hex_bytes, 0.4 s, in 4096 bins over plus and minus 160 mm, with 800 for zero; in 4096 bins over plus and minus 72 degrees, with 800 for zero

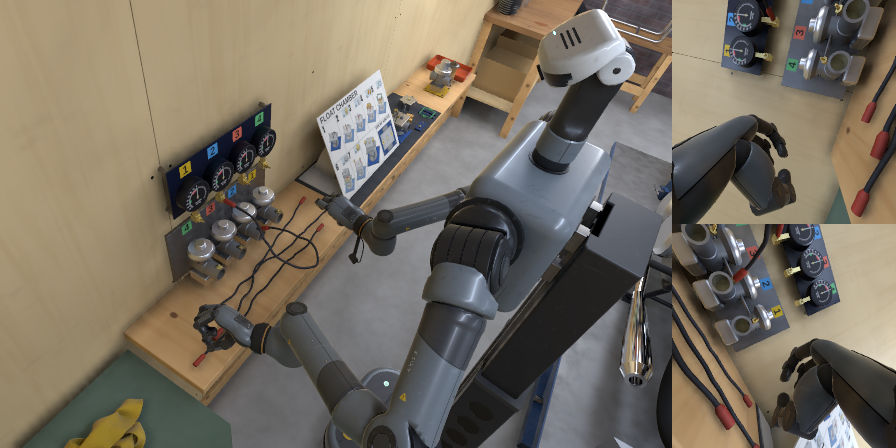R 101 951 975, -34 59 73, -71 -67 22, 6, tips 17 30 107, 25 62 109, 6 43 74, -13 40 67. L -177 927 515, -80 57 -17, 54 57 -62, 7, tips 17 -30 107, 25 -63 109, 6 -44 75, -13 -40 66. Base. Camera 1039, 10 72 69, 99 -14 0

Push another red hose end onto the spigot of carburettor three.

7F67AD896A116757A9F0480080080080080080080080080080080080082192894F5CE6F37C3EED800800800800800800800800800800800800800800800
